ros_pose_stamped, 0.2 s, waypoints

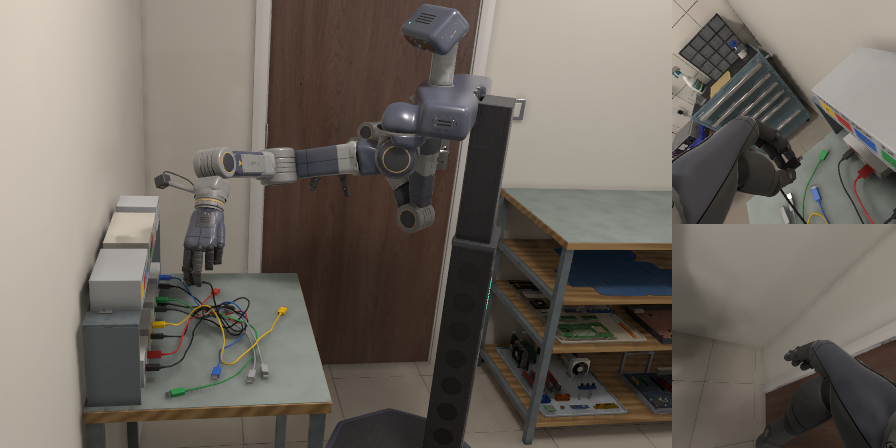R 390 -279 134, 0 0 -100, 100 0 0, 96, tips 15 -12 123, 21 106 124, 4 106 125, -13 107 122, -28 104 102. L 377 653 223, 2 4 -100, 33 -94 -3, 6, tips 15 -38 125, 24 -60 126, 5 -58 126, -10 -43 56, -22 -42 51. Base. Camera -224 1760 834, 26 -90 -36, -95 -30 8
right_pose: {position: {x: 0.3898, y: -0.2790, z: 0.1336}, orientation: {x: -0.707, y: -0.707, z: -0.001, w: 0.000}}
right_gripper: {position: 0.0960}
right_thumb: {thumb_x: 0.0149, thumb_y: -0.0120, thumb_z: 0.1231}
right_index: {index_x: 0.0211, index_y: 0.1057, index_z: 0.1242}
right_middle: {middle_x: 0.0040, middle_y: 0.1063, middle_z: 0.1253}
right_ring: {ring_x: -0.0125, ring_y: 0.1067, ring_z: 0.1216}
right_little: {little_x: -0.0282, little_y: 0.1044, little_z: 0.1022}
left_pose: {position: {x: 0.3771, y: 0.6530, z: 0.2227}, orientation: {x: -0.986, y: -0.168, z: -0.011, w: 0.016}}
left_gripper: {position: 0.0063}
left_thumb: {thumb_x: 0.0147, thumb_y: -0.0376, thumb_z: 0.1249}
left_index: {index_x: 0.0243, index_y: -0.0597, index_z: 0.1255}
left_middle: {middle_x: 0.0053, middle_y: -0.0580, middle_z: 0.1258}
left_ring: {ring_x: -0.0099, ring_y: -0.0426, ring_z: 0.0560}
left_little: {little_x: -0.0219, little_y: -0.0419, little_z: 0.0507}
base: {forward: 0.0000, left: 0.0000, turn_left: 0.000}

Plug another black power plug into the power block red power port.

right_pose: {position: {x: 0.3900, y: -0.2786, z: 0.1336}, orientation: {x: -0.707, y: -0.707, z: -0.001, w: 0.001}}
left_pose: {position: {x: 0.3998, y: 0.6651, z: 0.2227}, orientation: {x: -0.986, y: -0.167, z: -0.012, w: 0.016}}
left_gripper: {position: 0.0000}
left_thumb: {thumb_x: 0.0186, thumb_y: -0.0665, thumb_z: 0.1119}
left_index: {index_x: 0.0217, index_y: -0.0476, index_z: 0.1207}
left_middle: {middle_x: 0.0050, middle_y: -0.0450, middle_z: 0.1196}
left_ring: {ring_x: -0.0104, ring_y: -0.0421, ring_z: 0.0565}
left_little: {little_x: -0.0215, little_y: -0.0419, little_z: 0.0506}
base: {forward: 0.0001, left: -0.0001, turn_left: 0.000}
